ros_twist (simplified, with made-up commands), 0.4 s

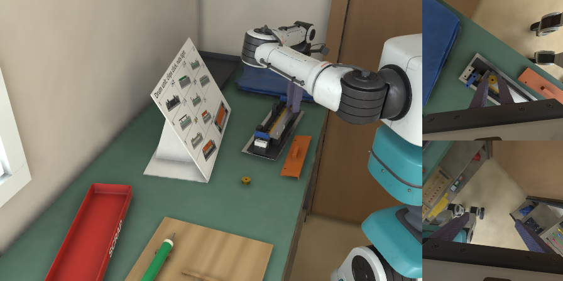R 290 -331 321, 0 0 -100, 0 -100 0, 128. L 542 122 64, 0 0 -100, -100 -9 0, 24. Base. Camera -620 752 782, 80 -24 -55, -28 -96 1

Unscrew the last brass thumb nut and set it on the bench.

right_twist: {linear: {x: 0.000, y: 0.000, z: 0.000}, angular: {x: 0.00, y: 0.00, z: 0.00}}
right_gripper: {position: 0.128}
left_twist: {linear: {x: 0.001, y: -0.003, z: 0.000}, angular: {x: 0.00, y: 0.00, z: 1.98}}
left_gripper: {position: 0.000}
cmd_vel: {linear: {x: 0.000, y: 0.000}, angular: {z: 0.000}}
